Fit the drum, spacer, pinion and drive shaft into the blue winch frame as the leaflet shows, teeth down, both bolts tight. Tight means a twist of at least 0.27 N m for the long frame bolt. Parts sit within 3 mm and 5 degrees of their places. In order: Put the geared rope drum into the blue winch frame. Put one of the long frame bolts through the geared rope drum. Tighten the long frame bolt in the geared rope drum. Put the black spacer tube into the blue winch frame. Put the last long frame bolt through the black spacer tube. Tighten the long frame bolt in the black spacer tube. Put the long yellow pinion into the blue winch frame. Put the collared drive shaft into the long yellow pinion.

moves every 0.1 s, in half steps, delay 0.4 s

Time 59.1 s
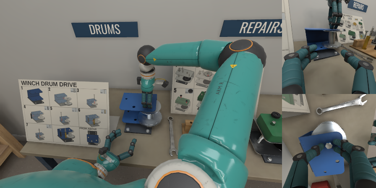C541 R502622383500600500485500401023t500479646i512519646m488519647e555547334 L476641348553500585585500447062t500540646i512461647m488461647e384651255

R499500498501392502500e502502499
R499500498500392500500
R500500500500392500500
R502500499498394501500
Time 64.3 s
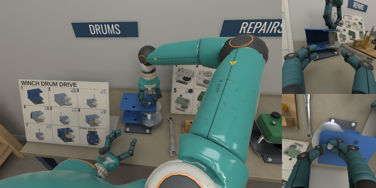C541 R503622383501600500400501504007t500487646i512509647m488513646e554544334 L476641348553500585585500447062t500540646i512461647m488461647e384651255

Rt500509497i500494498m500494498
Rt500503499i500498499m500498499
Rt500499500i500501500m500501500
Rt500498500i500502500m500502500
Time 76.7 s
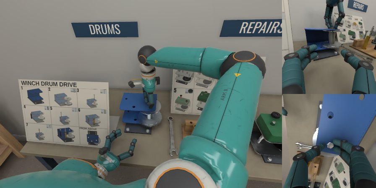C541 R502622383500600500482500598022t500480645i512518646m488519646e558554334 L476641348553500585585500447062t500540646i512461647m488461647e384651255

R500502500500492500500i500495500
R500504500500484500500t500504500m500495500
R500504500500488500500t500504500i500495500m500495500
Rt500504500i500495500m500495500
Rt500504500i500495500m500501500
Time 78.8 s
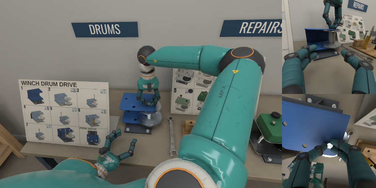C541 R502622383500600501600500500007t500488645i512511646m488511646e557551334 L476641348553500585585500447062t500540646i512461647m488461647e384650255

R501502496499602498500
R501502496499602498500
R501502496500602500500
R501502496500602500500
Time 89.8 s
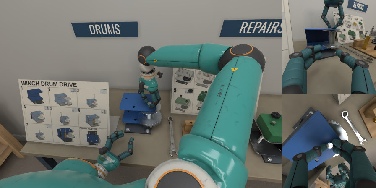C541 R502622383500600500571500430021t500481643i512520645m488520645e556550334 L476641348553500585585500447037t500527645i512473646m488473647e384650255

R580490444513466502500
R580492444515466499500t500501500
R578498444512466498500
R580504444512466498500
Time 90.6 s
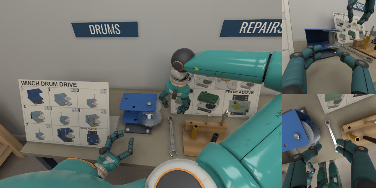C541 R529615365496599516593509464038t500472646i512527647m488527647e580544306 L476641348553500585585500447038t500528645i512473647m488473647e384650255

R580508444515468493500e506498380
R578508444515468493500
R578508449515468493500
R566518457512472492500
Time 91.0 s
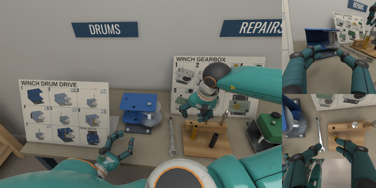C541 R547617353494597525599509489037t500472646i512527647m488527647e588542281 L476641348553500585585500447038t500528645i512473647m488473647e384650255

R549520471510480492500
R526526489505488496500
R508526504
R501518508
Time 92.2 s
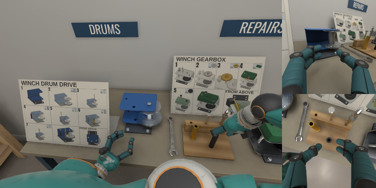C541 R568624340492592537598500521037t500472646i512527647m488527647e587541251 L476641348553500585585500447038t500528645i512473647m488473647e384650255

R499524509
R499522509
R498518507
R499510503
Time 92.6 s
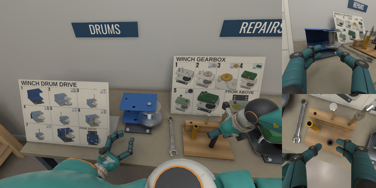C541 R567631342492593537598500521037t500472646i512527647m488527647e588541256 L476641348553500585585500447038t500528645i512473647m488473647e384650255

hold
R500500500
hold
Rt500504500i500495500m500495500
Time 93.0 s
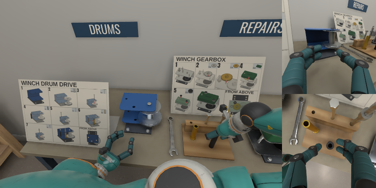C541 R567635344492593537598500521037t500472646i512527647m488527647e589542261 L476641348553500585585500447038t500528645i512473647m488473647e384650255

Rt500505500m500494500
Rt500505500i500495500
Rt500505500i500495500m500494500
Rt500505500i500495500m500494500
Rt500505500i500495500m500494500
Rt500505500i500495500m500494500
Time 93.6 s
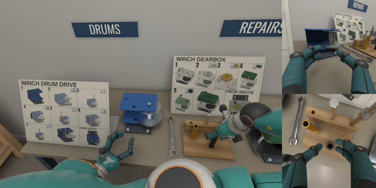C541 R567635344492593537598500521031t500475646i512524647m488523647e589542261 L476641348553500585585500447038t500528645i512473647m488473647e384650255

Rt500505500i500495500m500494500
Rt500505500i500495500m500494500
Rt500501500i500499500m500498500
Rt500507497i500494498m500494497
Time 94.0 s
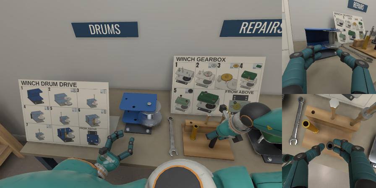C541 R567635344492593537598500521019t500481645i512518647m488517647e589542261 L476641348553500585585500447038t500528645i512473647m488473647e384650255

Rt500515493i500489495m500489494
Rt500520490i500485493m500485493
hold
R500498500
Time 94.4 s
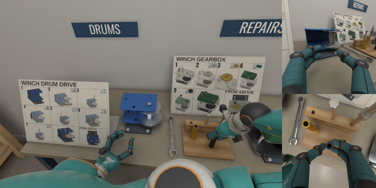C541 R567635344492593537598500521013t500484646i512515647m488513648e589542261 L476641348553500585585500447038t500528645i512473647m488473647e384650255

R500480500t500517492i500485494m500486494e499506485
R496462501499498498500
R478458499497490497500
R455466498497482497500
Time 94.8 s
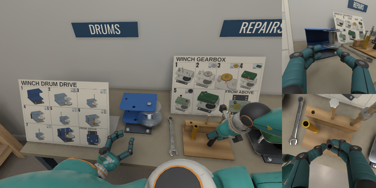C541 R567635344492593537598500521009t500486645i512514646m488511646e589542261 L476641348553500585585500447038t500528645i512473647m488473647e384650255

R434480499494474496500
R420490499494468494500
R413496499494466494500
R412498502494464496500
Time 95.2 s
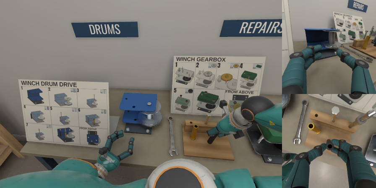C541 R565629344492593536597499524009t500486644i512514646m488511646e588542258 L476641348553500585585500447038t500528645i512473647m488473647e384651255

R414498508495464497500
R415498511495464497500
R417498515495464497500
R415496518496464499500
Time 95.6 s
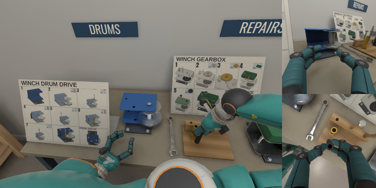C541 R549626343489595530589496545009t500486644i512514646m488511646e589542266 L476641348553500585585500447038t500528645i512473647m488473647e384651255

R416496520496464499500
R418498521496464499500e471502590
R417498523498464501500
R417496523498466501500
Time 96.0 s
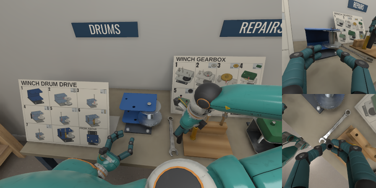C541 R530625345485596522574496568009t500486644i512514646m488511646e588543282 L476641348553500585585500447038t500528645i512473647m488473647e384651255

R416498521498464501500
R416498521499464503500
R416498521499464503500
R418498521499466503500e441506570
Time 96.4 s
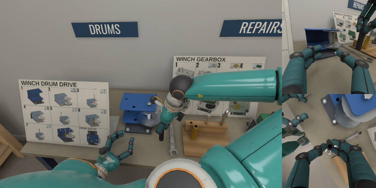C541 R511624350480597515553497585009t500486644i512514646m488511646e582544302 L476641348553500585585500447038t500528645i512473647m488473647e385650255

R430504517499470504500e447504556
R446512514499478504500
R471518508501488502500
R490526501
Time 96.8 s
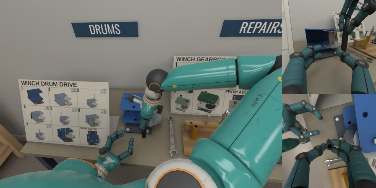C541 R493624354477597507528499596009t500486644i512514646m488511646e571547320 L476641348553500585585500447038t500528645i512473647m488473647e385650255

R500518500
R502506499501500502500
hold
R500500500
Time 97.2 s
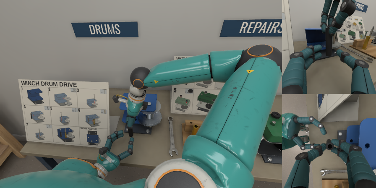C541 R481626357475597503511500599009t500486644i512514646m488511646e562548329 L476641348553500585585500447038t500528645i512473647m488473647e384650255

hold
R498500501505500496500
R498498501511500494500
R497496499515500495500
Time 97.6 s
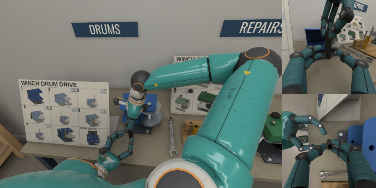C541 R481628357474596503511500599009t500486644i512514646m488511646e562550329 L476641348553500585585500447038t500528645i512473647m488473647e384651255

R497496499517500494500
R498498501513500494500
R498500501507500496500
hold
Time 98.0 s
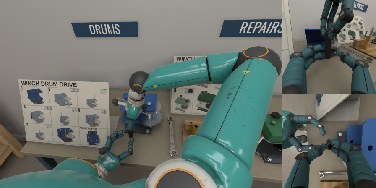C541 R481628357476597507510496599009t500486644i512514646m488511646e562549330 L476641348553500585585500447038t500528645i512473647m488473647e384651255

R500498500502500499500
hold
hold
L503500509501500497500
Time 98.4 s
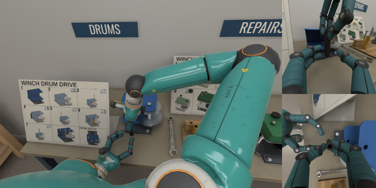C541 R480628357480597516510486598009t500486644i512514646m488511646e561548330 L476641348553500585585500447038t500528645i512473647m488473647e384651255

L509498520
L512498523
L512498523502500499500e522502510
L510498524503500497500e528502501
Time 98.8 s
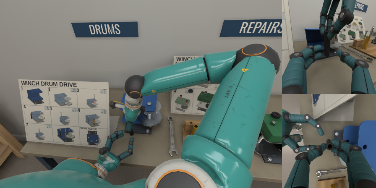C541 R480628357480597517510485598009t500486644i512514646m488511646e561548330 L476641348553500585585500447038t500528645i512473647m488473647e384651255

L509500522e524500503
L509498520e520500508
L508500516502500499500e515500508
L506502511e508500506
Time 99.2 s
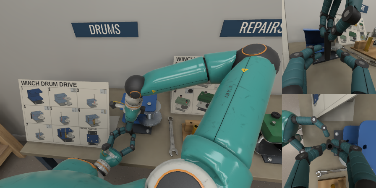C541 R480628357480597517510485598009t500486644i512514646m488511646e561548330 L478640353553498585585500447038t500528645i512473647m488473647e388651257

Le503500503
hold
hold
R500500500 L497500499
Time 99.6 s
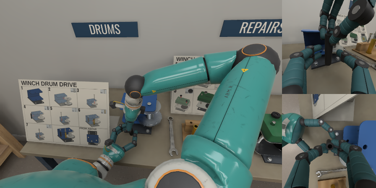C541 R480628357480597517510485598009t500486644i512514646m488511646e561548331 L480640357553497585585499447038t500528645i512473647m488473647e393651258

L497500497
hold
hold
hold
Lt500495500i500505500m500505500
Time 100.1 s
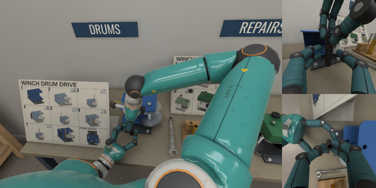C541 R480628357480597517510485598009t500486644i512514646m488511646e561548330 L480640357553496585585500447038t500528645i512473647m488473647e393651259

hold
Lt500495500i500506500m500505500
Lt500495500i500506500m500505500
Lt500495500i500506500m500505500
Lt500495500i500506500m500505500
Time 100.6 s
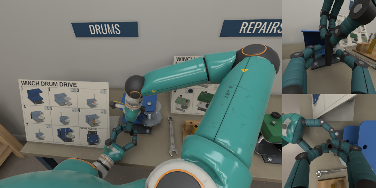C541 R480628357480597517510485598009t500486644i512514646m488511646e561548331 L480640357553496585585500447034t500526645i512475647m488475647e393651258

Lt500495500i500506500m500505500
Lt500495500i500506500m500505500
Rt500516493i500484493 Lt500499500i500501500m500505500
Lt500499500i500503499m500501500
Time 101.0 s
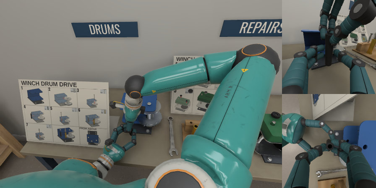C541 R480628357480597517510485598009t500486644i512514646m488511646e561548331 L480640357553496585585500447021t500520645i512482647m488481647e393651258

Lt500491497i500508497m500506498
Lt500484493i500513495m500510495
Lt500480490i500516493m500514493
Lt500481491i500516493m500514494
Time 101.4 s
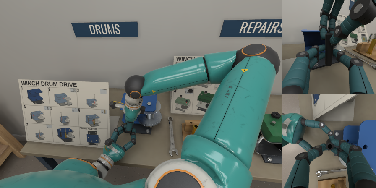C541 R480628357480597517510485598009t500486645i512514646m488511646e561548331 L480640357553496585585499447016t500518646i512484648m488484647e393651258

Lm500514495
Li500516494
hold
hold
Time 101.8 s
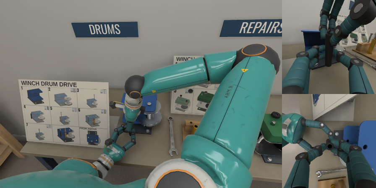C541 R480628357480597517510485598009t500486645i512513646m488511646e561548331 L480640357553496585585499447012t500515645i512486647m488485646e393651258

Rt500509497i500492497m500493498
Rt500499500i500499500m500499500
Rt500499500i500501500m500502500
Rt500498500i500503500m500503500
Rt500497500i500504500m500504500
Rt500492500i500508500m500511500
Rt500491500
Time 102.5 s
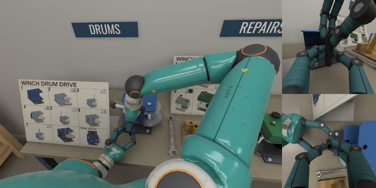C541 R480628357480597517510485598012t500484645i512514646m488511647e561548331 L480640357553496585585500447012t500515645i512486647m488485646e393651258

Rt500495500m500508500
Rt500498500
hold
R500488500i500501500
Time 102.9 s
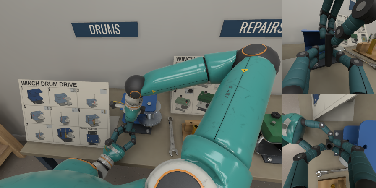C541 R480628357480597517510485598024t500479645i512520646m488518647e561548330 L480640357553496585585499447012t500515645i512486647m488485646e393651258

R500466500
R515454501
R542454505497502497500
R570464508494502496500e537478454
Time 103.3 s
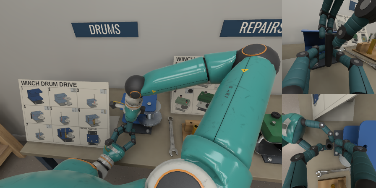C541 R480627357480597517510485598032t500475645i512523647m488524647e561548330 L480640357553496585585499447012t500515645i512486647m488485646e393651258

R592480511494504494500e550482441
R581490509496502493500 Le492498509
R539498504 Le478496524
R509502501 Le470496537
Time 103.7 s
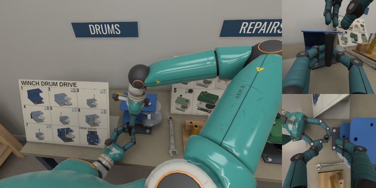C541 R486618358481597516511486598032t500475645i512524647m488524647e564544326 L480640357553496585585499447012t500515645i512486647m488485646e393651258

Le466492545
R520498502497502499500 L499500503498498501500e477494537
R563494506497502497500 L497498509496492501500e503498514
R598494510494504494500 L495500516494482502500
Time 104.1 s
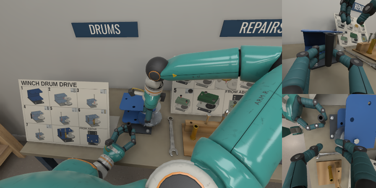C541 R500616359485598513511489599032t500475645i512524647m488524647e572542317 L480640357553496585585500447012t500515645i512486647m488485646e391651261

R608492513493504492500 L495498523493474504500
R608492513493504492500 L490500527493468504500
R608492513493502492500 L487500532496464501500
R607492511493502492500 L489500529500466500500e565496493
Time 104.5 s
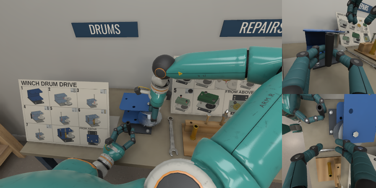C541 R508616360487598511512490599032t500475645i512524647m488524647e575542313 L479640359549498587587499451012t500515645i512486647m488485646e387650267

R607492511493504492500 L490500527502468499500e551492508
R607492511493504492500 L493500523503474501500e536492520
R608492513495504491500 L495498516503482501500e521492525
R599496511495504491500 L497500509502488499500e508496518
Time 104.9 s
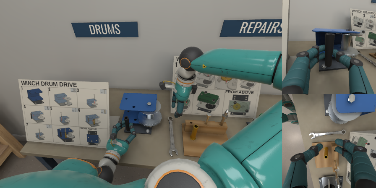C541 R532614363492599506514495599032t500475645i512524647m488524647e582543302 L476640365527502596596499473012t500515645i512486647m488485646e400650264

R581504509496502493500
R556516504496502495500
R526524502
R505524503 Li500517493
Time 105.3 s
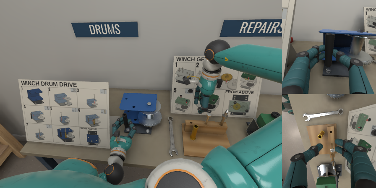C541 R556612365497600502517499599032t500475645i512524647m488524647e584543296 L474640369510500599599500490012t500515645i512486647m488485646e407648268

R498514501
hold
hold
hold
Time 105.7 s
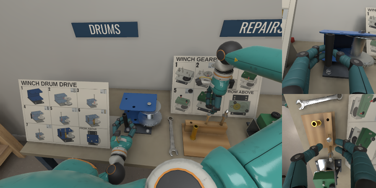C541 R566616366500600499518501598032t500475645i512524647m488524647e585544295 L474640370509500600600499491012t500515645i512486647m488485646e408648269

R500504500500492500500 L501502502494500500500e503498503
R501510497500486500500 L501504504485498501500e504496507
R501516496500482500500 L504502507479498501500e508494518
R501520497501482502500 L505504509475498502500e509492527
